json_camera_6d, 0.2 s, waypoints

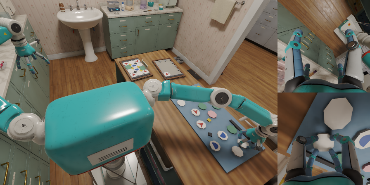R 628 296 780, -7 68 73, -29 -71 64, 43, tips 0 -27 123, 29 0 123, 0 29 123, -30 0 123. L -614 -163 771, -6 68 73, 91 -26 32, 126, tips 0 73 123, 73 0 123, 0 -73 123, -73 0 123. Base. Camera 768, 6 -67 -74
{"right": {"position": [0.628, 0.296, 0.780], "rotation": [-0.956, 0.162, -0.246, -0.286, -0.714, 0.639], "gripper": 0.043, "thumb": [0.000, -0.027, 0.123], "index": [0.029, 0.000, 0.123], "middle": [0.000, 0.029, 0.123], "ring": [-0.030, 0.000, 0.123]}, "left": {"position": [-0.614, -0.163, 0.771], "rotation": [-0.407, -0.689, 0.600, 0.911, -0.264, 0.316], "gripper": 0.126, "thumb": [0.000, 0.073, 0.123], "index": [0.073, 0.000, 0.123], "middle": [0.000, -0.073, 0.123], "ring": [-0.073, 0.000, 0.123]}, "base": [0.000, 0.000, 0.000]}

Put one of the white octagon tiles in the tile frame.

{"right": {"position": [0.624, 0.277, 0.774], "rotation": [-0.950, 0.175, -0.257, -0.302, -0.711, 0.635], "gripper": 0.028, "thumb": [0.000, -0.009, 0.115], "index": [0.002, 0.000, 0.111], "middle": [0.000, 0.002, 0.111], "ring": [-0.002, 0.000, 0.111]}, "left": {"position": [-0.614, -0.163, 0.771], "rotation": [-0.407, -0.689, 0.600, 0.911, -0.264, 0.316], "gripper": 0.126, "thumb": [0.000, 0.073, 0.123], "index": [0.073, 0.000, 0.123], "middle": [0.000, -0.073, 0.123], "ring": [-0.073, 0.000, 0.123]}, "base": [0.000, 0.000, 0.000]}
